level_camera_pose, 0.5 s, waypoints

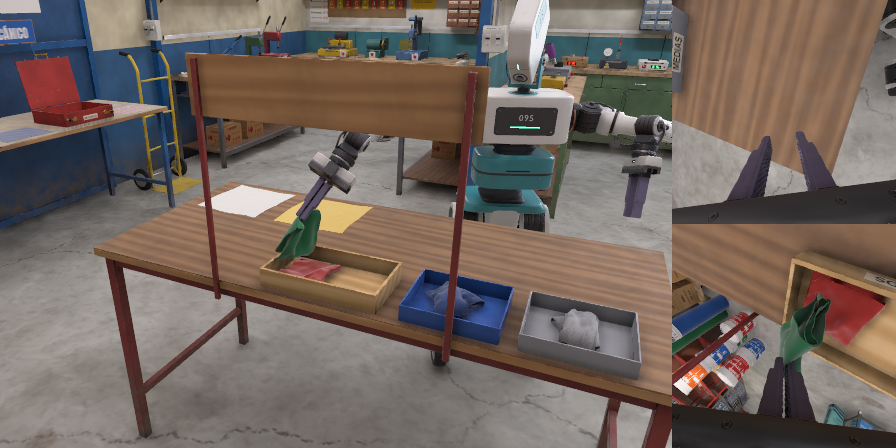R -93 537 1339, -58 70 -42, 81 44 -39, 4. L 877 582 1453, -14 94 -31, 5 32 95, 37. Base. Camera 1523, 0 39 92, 100 0 0
R477634585442570458581544461004 L719646613486594469505532595037 B500500500

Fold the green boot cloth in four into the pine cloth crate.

R476639585439568460579549462006
